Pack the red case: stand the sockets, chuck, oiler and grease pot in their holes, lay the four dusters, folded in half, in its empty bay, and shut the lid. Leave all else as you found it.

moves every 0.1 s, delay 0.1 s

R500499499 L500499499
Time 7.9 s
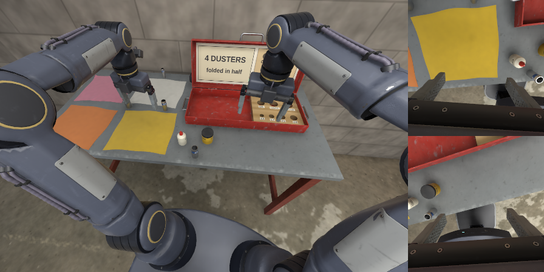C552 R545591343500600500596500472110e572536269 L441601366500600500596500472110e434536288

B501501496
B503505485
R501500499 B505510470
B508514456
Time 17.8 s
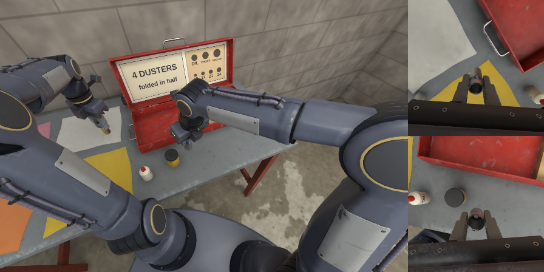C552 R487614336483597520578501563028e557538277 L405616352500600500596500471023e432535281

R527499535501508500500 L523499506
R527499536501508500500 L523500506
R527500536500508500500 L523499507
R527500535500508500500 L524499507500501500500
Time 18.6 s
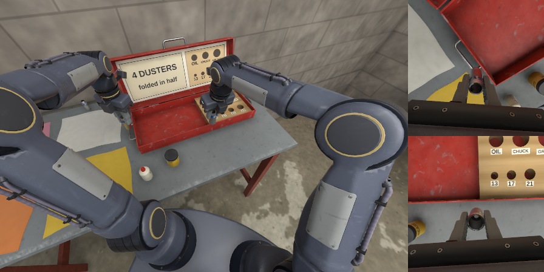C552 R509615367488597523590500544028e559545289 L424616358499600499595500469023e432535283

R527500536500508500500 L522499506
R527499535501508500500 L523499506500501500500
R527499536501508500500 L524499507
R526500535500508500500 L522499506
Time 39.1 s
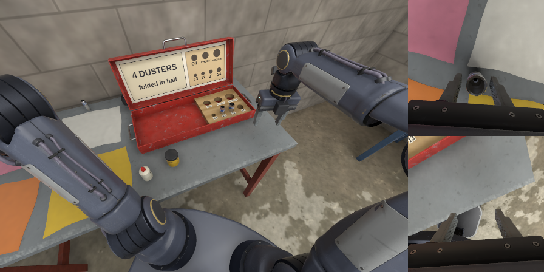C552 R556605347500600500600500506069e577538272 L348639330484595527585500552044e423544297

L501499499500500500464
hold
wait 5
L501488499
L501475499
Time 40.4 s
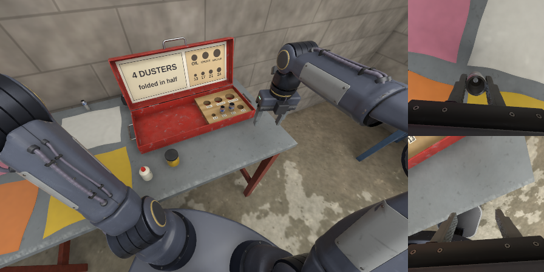C552 R556605347500600500600500506069e577538272 L349625331484595526586500552033e427539291

L541484512500507500500
L545492513501508500500
L547497513501508500500
L547497513500508500500
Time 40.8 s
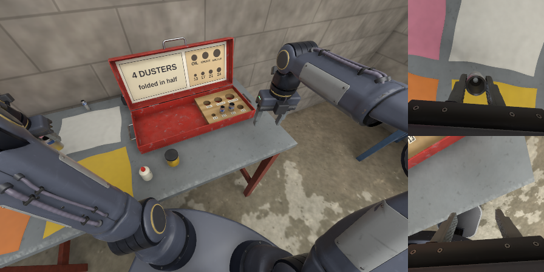C552 R556605347500600500600500506069e576538272 L366617336487595528590500543033e432534275

L547497513500508500500
L546497513500508499500
L548497513500508499500
L548497513500508500500
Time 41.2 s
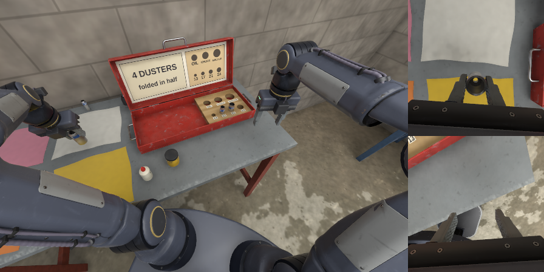C552 R556605347500600500600500506069e576538272 L386617342490595529595500532033e433534264

L546496513501508500500
L547496513500508499500
L546497513500507499500
L546498514500508500500
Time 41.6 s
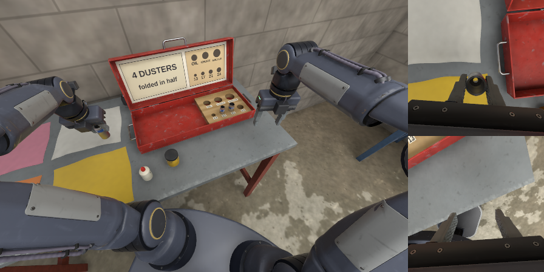C552 R556605347500600500600500506069e576538272 L406616349494595530598500520033e432534260

L546497514501508500500
L546497514501508500500
L546498515500508500500
L545499515500508500500
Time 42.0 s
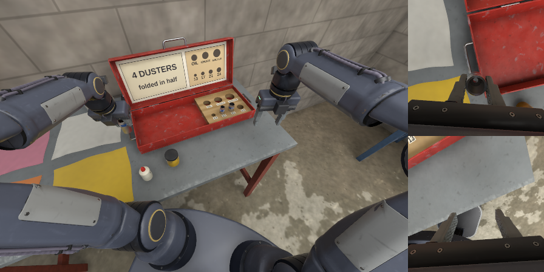C552 R556605347500600500600500506069e576538272 L424615354497595531599500510033e431534263

L546498516500507499500
L545498516500506499500
L546498517500507500500
L546499517501507500500
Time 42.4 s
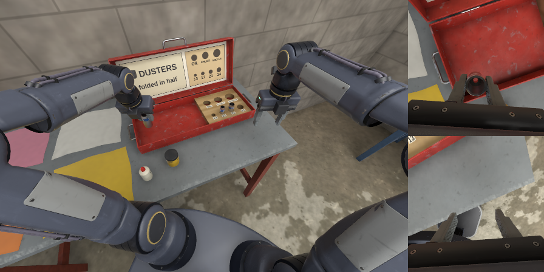C552 R556605347500600500600500506069e576538272 L446615363501595531600500498033e431534272

L545499517501506500500
L543499517500506500500
L544499518500507499500
L545499518501507499500
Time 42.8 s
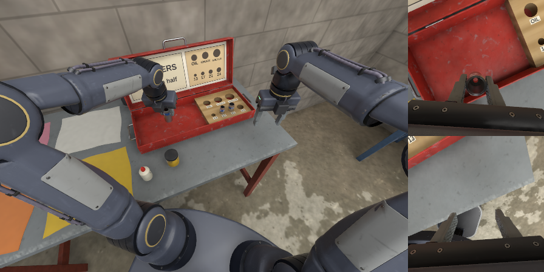C552 R556605347500600500600500506069e576538272 L466615371503595530599500488033e434535285

L544499518501506500500
L543499518500506500500
L543500518500507500500
L544500518501507500500
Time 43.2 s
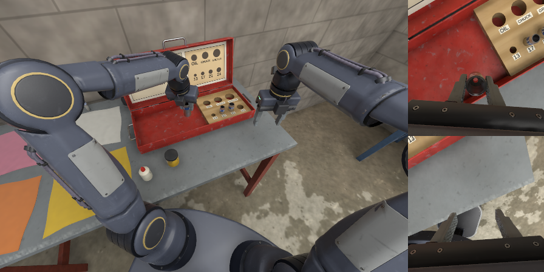C552 R556605347500600500600500506069e576538272 L485616380506595530598500479033e441537298

L543499518501506500500
L542499518500506499500
L544499518500506499500
L545499518500507500500
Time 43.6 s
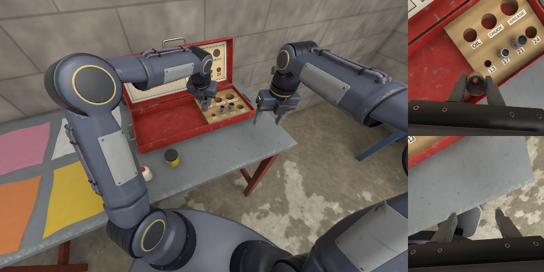C552 R556605347500600500600500506069e576538271 L504616388510595529595500469033e451541311

L543500518501507500500
L544500518501506500500
L543499518501506500500
L544499518500507499500
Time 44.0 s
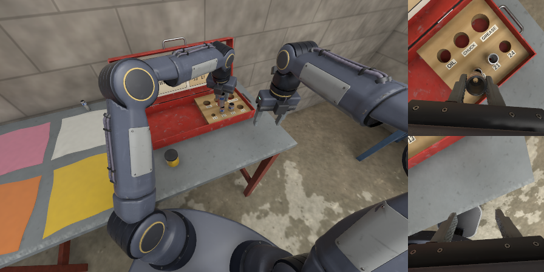C552 R556605347500600500600500506069e576538271 L523617397512595528592500460033e465549322

L544500519500507499500
L542503518501506500500
L532511513501504500500
L520521508501503499500
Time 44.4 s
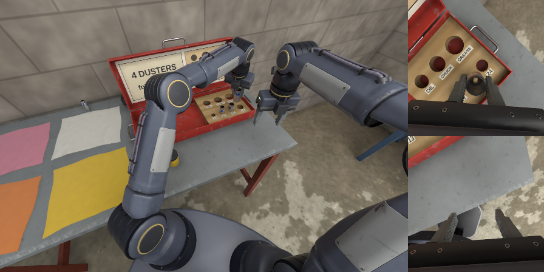C552 R556605347500600500600500506069e576538271 L542618405515595526587500451033e481562331

L508523504
L501519501
L499511499
L499502499
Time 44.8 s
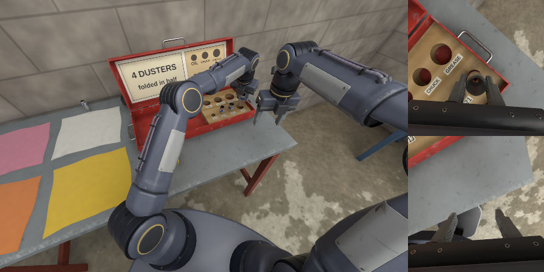C552 R556605347500600500600500506069e576538271 L548627408516595526586500449033e486568334

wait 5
L499499499
hold
L499498499
hold
L499498499
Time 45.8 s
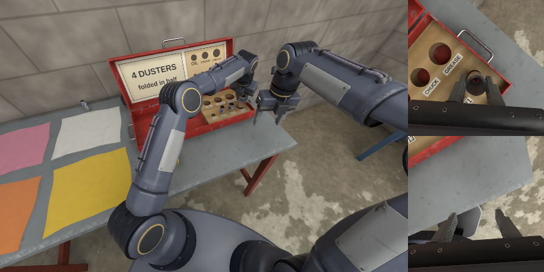C552 R556605347500600500600500506069e576538271 L547628408516595526586500449033e486568334

L499500499
L499502500
L499503500
L499503500
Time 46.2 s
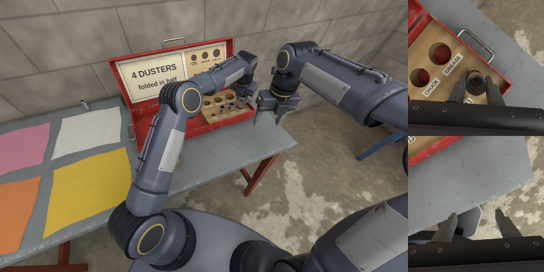C552 R556605347500600500600500506069e576538271 L547629408516595526586500449033e485568334

L499503499
L499504499
L499504499
L499503499
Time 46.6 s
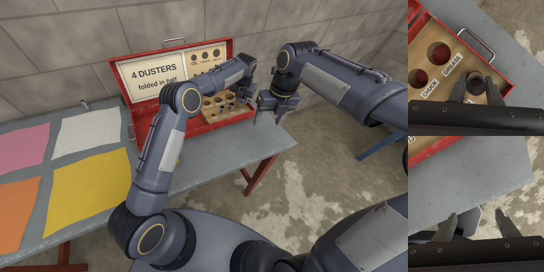C552 R556605347500600500600500506069e576538271 L547631408516595526586500449033e485569334

L499503499
L499504499
L499504498
L500503498
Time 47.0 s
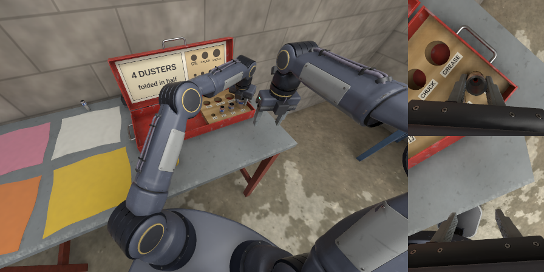C552 R556605347500600500600500506069e576538271 L547634408516595526586499449033e485569335

L499503499
L499503499
L499504499
L499504499
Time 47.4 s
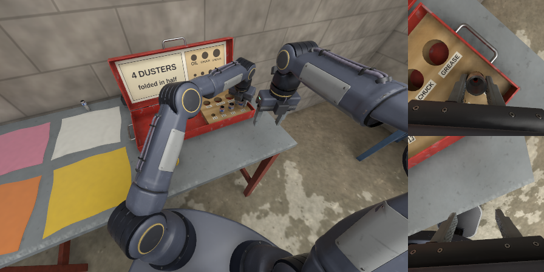C552 R556605347500600500600500506069e576538271 L547635408516595527586499449033e485569335

L499504499
L499503499
L500502499
hold
L499499499
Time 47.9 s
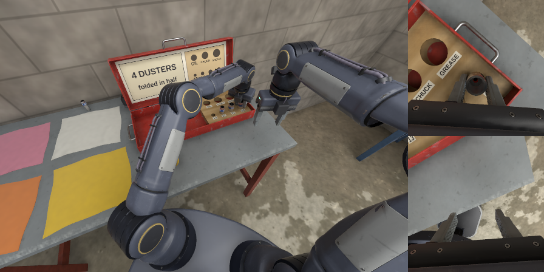C552 R556605347500600500600500506069e576538271 L547637408516595527586500449033e485570335

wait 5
L499499499500500500511
hold
hold
hold
hold
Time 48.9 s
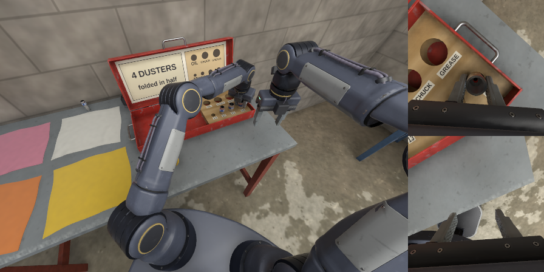C552 R556605347500600500600500506069e576538271 L547637408516595526586499449038e485570335

hold
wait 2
L499488497
L498476495
L495464492
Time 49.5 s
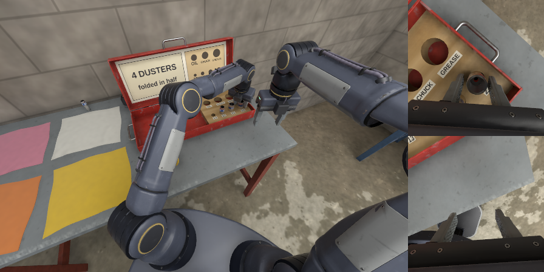C552 R556605347500600500600500506069e576538271 L547636408516595526586500449044e485569335

L490460490
L476466487500497500500
L464478483501494501500
L457488482501493500500
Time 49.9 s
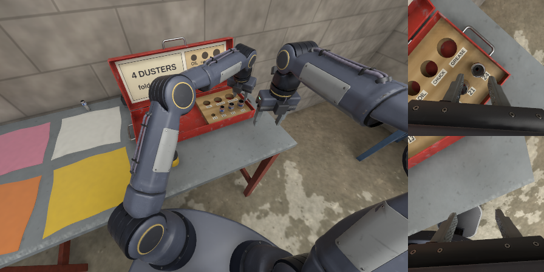C552 R556605347500600500600500506069e576538271 L544622405516595527586499449044e479560330

L457494482500493500500
L456497482500493500500
L456498482501494500503
L456497482501494500500
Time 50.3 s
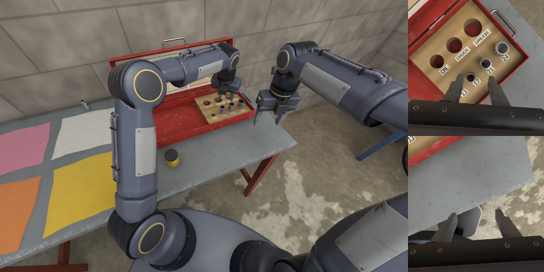C552 R556605347500600500600500506069e576538271 L523617396513595530592500460044e465548320

L455497481500493500500
L456497482500493500500
L457497482501493500500
L455497482501493500500
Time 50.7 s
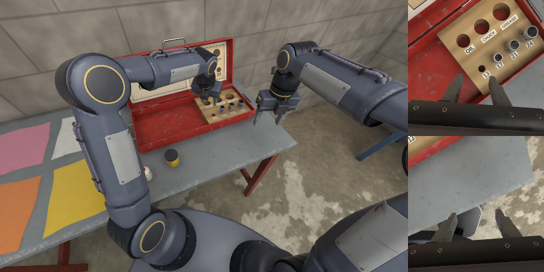C552 R556605347500600500600500506069e576538271 L506617389511594532595500468047e452540309

L455497481500493500500
L457497482500493501500
L456497482500493501500
L456497482501494500500
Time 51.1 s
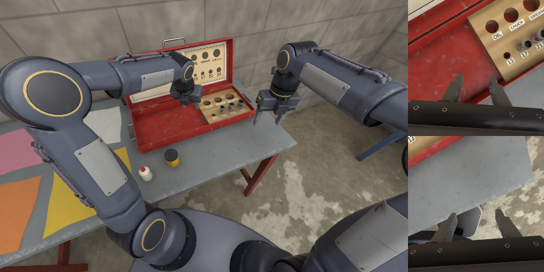C552 R556605347500600500600500506069e576538272 L487616381507594534598500478047e442536297

L455497481501493500503
L456497482500493500500
L457497483500494500500
L456497485501493500500
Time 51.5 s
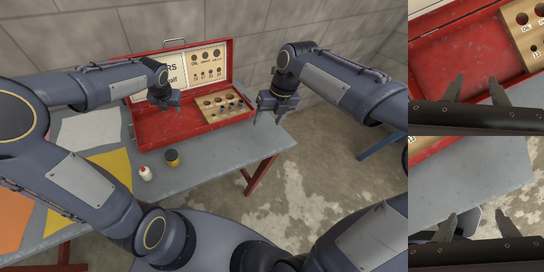C552 R556605347500600500600500506069e576538272 L465614373503593536599500490048e434534283

L454497486501493500500
L454498489501493500500
L452498492501492500500
L452499494501492501500
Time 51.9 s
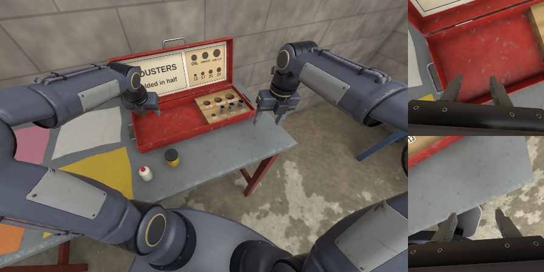C552 R556605347500600500600500506069e576538272 L445614367500593537600500500050e431534272

L453499497501491501500
L452499500502490501500
L452499502502490501500
L452499505502490501500
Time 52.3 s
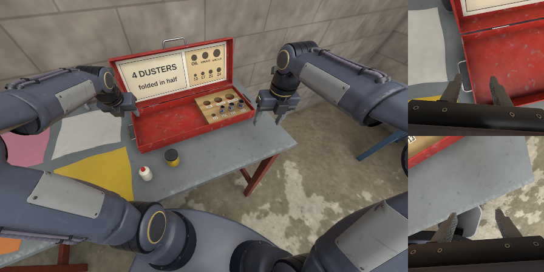C552 R556605347500600500600500506069e576538272 L424614366494592539599500513050e431534269

L453500508502490501500
L453500509502490501500
L453500510502490501500
L454500512503490501500
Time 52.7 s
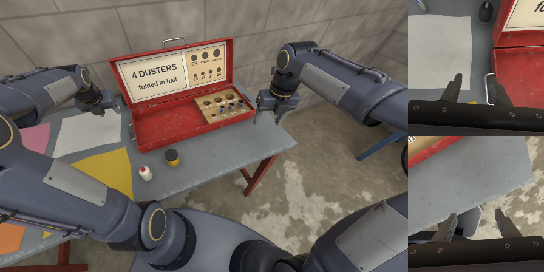C552 R556605347500600500600500506069e576538272 L405614369489591540596501526050e432534275

L453501513503490501500
L455502514502490501500
L455502516502490501500
L456503519503490501500
